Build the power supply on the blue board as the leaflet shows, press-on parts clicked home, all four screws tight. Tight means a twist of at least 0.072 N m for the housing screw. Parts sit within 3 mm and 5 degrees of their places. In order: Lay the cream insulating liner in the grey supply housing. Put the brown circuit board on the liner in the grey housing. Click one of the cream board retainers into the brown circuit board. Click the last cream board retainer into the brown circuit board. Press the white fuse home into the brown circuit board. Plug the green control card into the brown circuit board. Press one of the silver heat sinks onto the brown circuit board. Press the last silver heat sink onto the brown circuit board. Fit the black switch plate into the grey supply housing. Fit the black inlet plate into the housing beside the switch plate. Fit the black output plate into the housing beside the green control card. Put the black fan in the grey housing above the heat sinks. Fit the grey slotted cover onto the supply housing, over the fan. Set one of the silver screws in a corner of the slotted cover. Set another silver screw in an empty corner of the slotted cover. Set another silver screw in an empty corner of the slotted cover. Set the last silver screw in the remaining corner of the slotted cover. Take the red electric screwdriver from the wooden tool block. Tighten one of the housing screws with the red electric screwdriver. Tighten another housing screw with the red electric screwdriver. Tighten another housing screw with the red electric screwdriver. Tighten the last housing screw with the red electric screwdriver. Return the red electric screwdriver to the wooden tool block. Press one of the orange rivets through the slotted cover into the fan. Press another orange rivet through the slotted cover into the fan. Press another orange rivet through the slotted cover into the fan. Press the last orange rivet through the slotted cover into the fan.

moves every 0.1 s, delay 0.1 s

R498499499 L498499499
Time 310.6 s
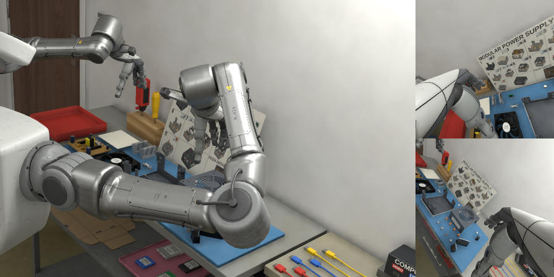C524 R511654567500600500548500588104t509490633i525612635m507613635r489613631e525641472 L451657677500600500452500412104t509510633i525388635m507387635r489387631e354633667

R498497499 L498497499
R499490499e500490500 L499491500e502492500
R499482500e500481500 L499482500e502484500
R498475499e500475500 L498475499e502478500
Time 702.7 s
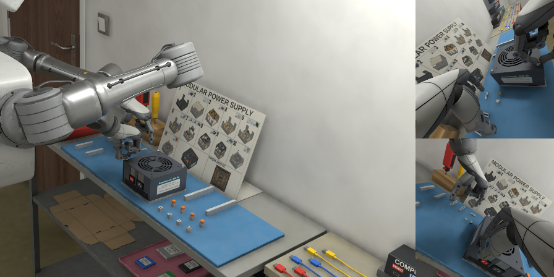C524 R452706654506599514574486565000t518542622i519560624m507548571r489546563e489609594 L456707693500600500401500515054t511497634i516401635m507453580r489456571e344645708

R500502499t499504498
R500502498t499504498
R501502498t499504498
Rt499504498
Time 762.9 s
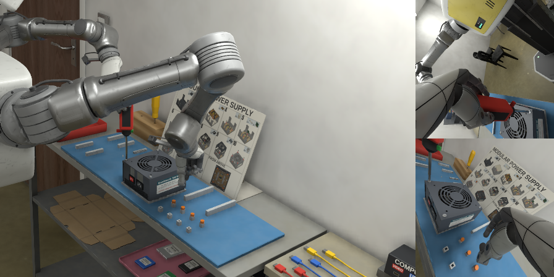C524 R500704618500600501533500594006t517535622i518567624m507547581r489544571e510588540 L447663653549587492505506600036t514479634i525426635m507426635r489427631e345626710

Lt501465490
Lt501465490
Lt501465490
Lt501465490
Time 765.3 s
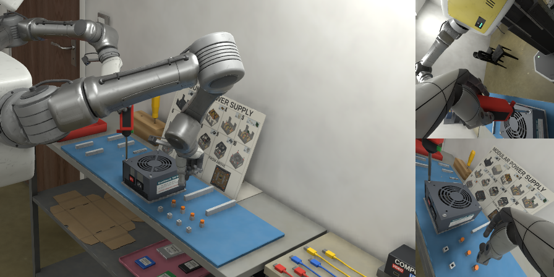C524 R500704618500600501533499594006t517535622i518567624m507547581r489544571e510588540 L447663653549587492505506600036t514478634i525426635m507426635r489427631e345627710

Lt501466489m500510496
Lt501466490
Lt501467490m500511496r500505499
Lt501467491i498521494
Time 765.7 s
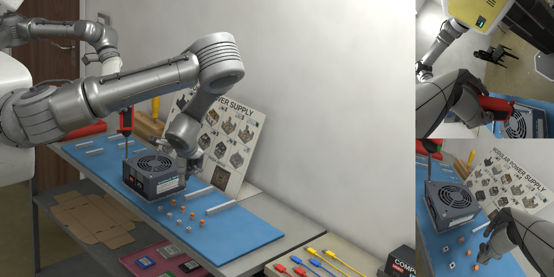C524 R500705618500600501533500594006t517535622i518567624m507547581r489544571e510588540 L447663653549587493503507600036t514477634i524424636m506425636r489427631e345626710

Lt501468491
Lt501468490m501512495r500506498
Lt500468490
L499500498501502500500t500468490
L499499498501500500500t500468490
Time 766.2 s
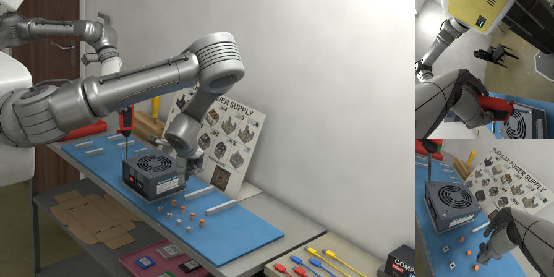C524 R500704618500600501533500594006t517535622i518567624m507547581r489544571e510588540 L447663653549587493503507600036t514477634i524424636m506425636r488427631e345626710

L500499498500497500500t500468490
L500498498500495500500t500468491
L499498497500494499500t500468491r501505498
L499498497500494499500t500467491e497496500
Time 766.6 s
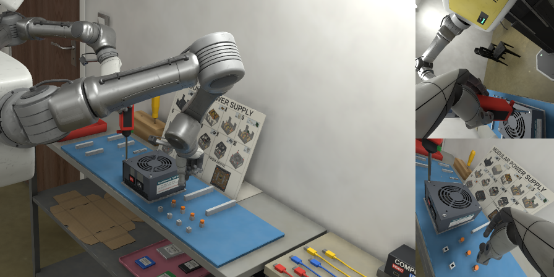C524 R500704618500600501533500594006t517535622i518567624m507547581r489544571e510588540 L447663653549587496497506600036t514477634i524425636m506425636r488427631e344625710

L499497497500496499500t500467490
L499496498500497499500t500466490m500511496
L499494498t500466490i498519494r500504499
L499493498t500466490
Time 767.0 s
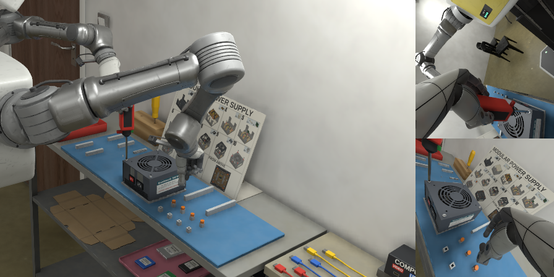C524 R500705618500600501533500594006t517535622i518567624m507547581r489544571e510588540 L447663653550587500489506599036t514478634i525425636m507425635r489427631e342624710

L498494498500500500500t500466490
Lt500466489
L499499499t500466489
Lt500466489
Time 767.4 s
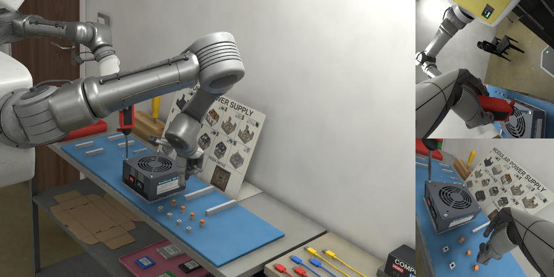C524 R500704618500600501533499594006t517535622i518567624m507547581r489544571e510588540 L447661653549587500489506599036t514478634i525426635m507426635r489427631e342623710

Lt500466490
Lt500466490
L499492498t500466490
L499484499t500466489
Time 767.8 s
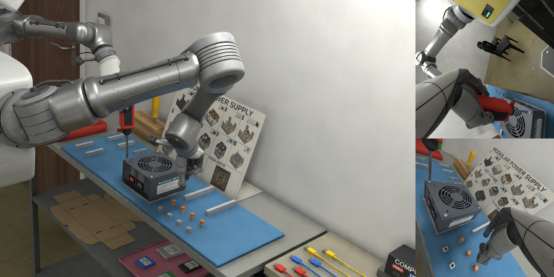C524 R500705618500600501533500594006t517535622i518567624m507547581r489544571e510588540 L447661653549587500489507599036t514478634i525426635m507426635r489427631e342623710

L499479507500499500500t500466489
L499481519500498500500t500466489
L499486533500496500500t500466489
L498493545500495500500t500466490e490498499
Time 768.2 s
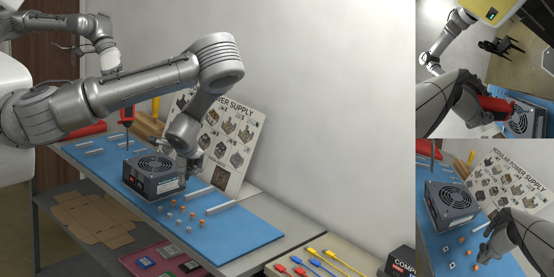C524 R500704618500600501533499594006t517535622i518567624m507547581r489544571e510588540 L447655656549587501488506599036t514478634i525426635m507426635r489427631e341620710

L498497552500494500500t500466490e491499499
L498498553500494500500t500466490e492500499
L499498552500494501500t500466489
L499498552500494501500t500466489
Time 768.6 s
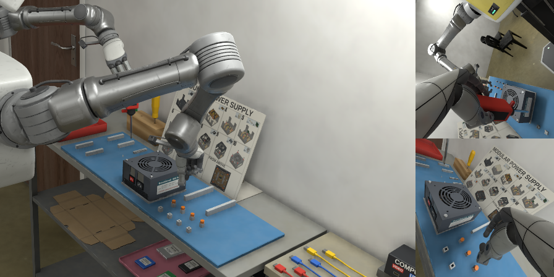C524 R500705618500600501533500594006t517535622i518567624m507547581r489544571e510588540 L448653677549587503480507598036t514478634i525426635m507426635r489427631e335620710

L499499551501494501500t500466489
L499499552501494500500t500466490
L499498551501494500500t500466490
L499498552501494501500t500466490e512502501
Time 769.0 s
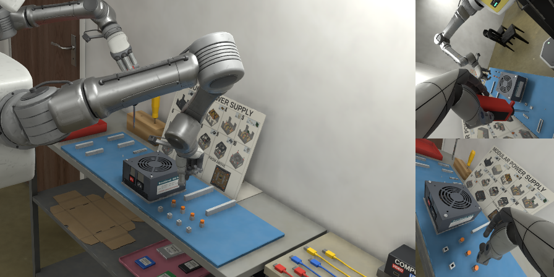C524 R500704618500600501533500594006t517535622i518567624m507547581r489544571e510588539 L448653700548588507472508596036t514478634i525426635m507426635r489427631e335621710

L500498551501494501500t500466489e517498502
L500498551500494500500t500466489
L499498551501494500500t500466489
L499499551501494501500t500466490
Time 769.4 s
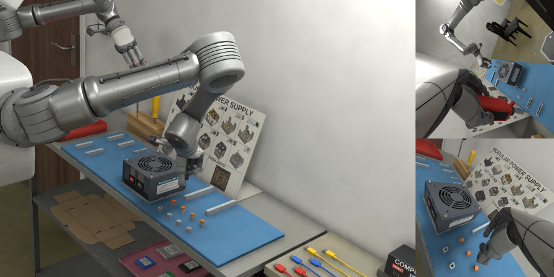C524 R500704618500600501533499594006t517535622i518567624m507547581r489544571e510588540 L449653723547588510465508593036t514478634i525426635m507426635r489427631e340622710

L500498552501494501500t500466490
L501497552501494501500t500466490
L500497549501494501500t500466489
L500497546501494501500t500466489
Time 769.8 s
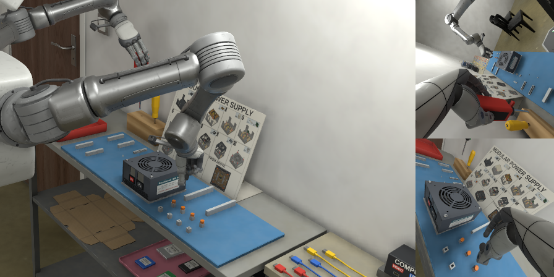C524 R500704618500600501533500594006t517535622i518567624m507547581r489544571e510588539 L450653745545588513457509590036t514478634i525426635m507426635r489427631e352622710

L501498541502494500500t500466490
L501502526t500466490e570481481
L500503508502498501500t500466490e550493485
L500502497501499502500t500466490e525503492
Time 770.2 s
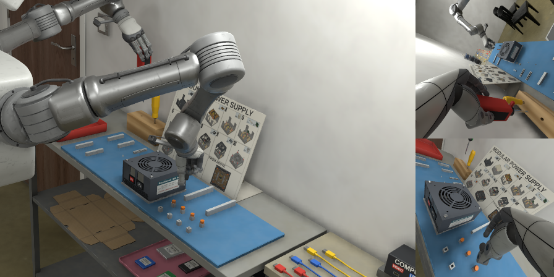C524 R500705618500600500533500594006t517535622i518567624m507547581r489544571e510588539 L450654763545588516452509587036t514478634i525426635m507426635r489427631e375616704

Lt499466490
Lt499466490
L498499495t499466489i499519494
Lt499466489
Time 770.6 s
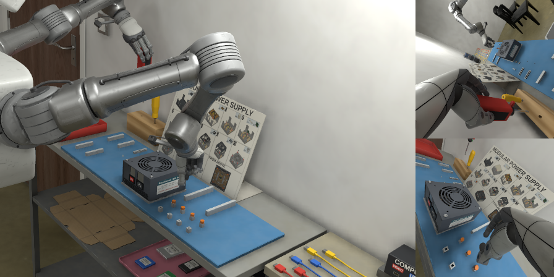C524 R500704618500600501533500594006t517535622i518567624m507547581r489544571e510588539 L451655764543589517451508587036t514478634i525426635m507426635r489427631e381616702

L499499495501499500500t499466490e499503502
L498506497501495500500t500466489i497518495e479525509
Re499499506 L497515498501491500500t500466489e465540513
L495521499500489500500t500466489
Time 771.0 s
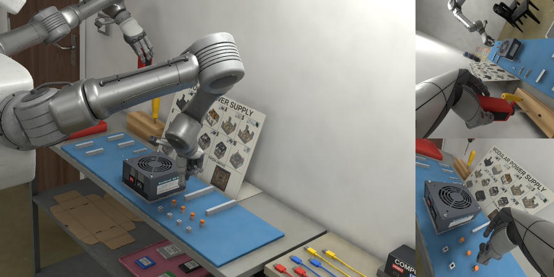C524 R500705618500600501533499595006t517535622i518567624m507547581r489544571e509589539 L451656764542589519448507585036t514478634i526426635m507426635r489427631e377620704

L497519501500489499500t500466490
L498520500500491499500t500466490
L501513498t500466490
L500506497501498499500t500466489
